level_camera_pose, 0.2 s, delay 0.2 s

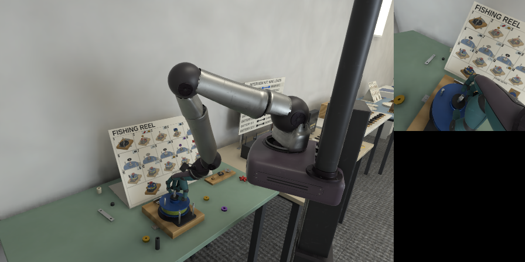R -55 634 902, -21 96 -20, -69 0 72, 28, tips 16 17 107, 16 77 108, 6 44 73, -10 42 62, -22 41 57. Base. Camera 732, 2 35 94, 100 -6 0
R486658476479596480431500572028t500500500i500500500m500500500r500500500l500500500 B500500500

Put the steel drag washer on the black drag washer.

R493648485479596480431500572029r500500503l500499502
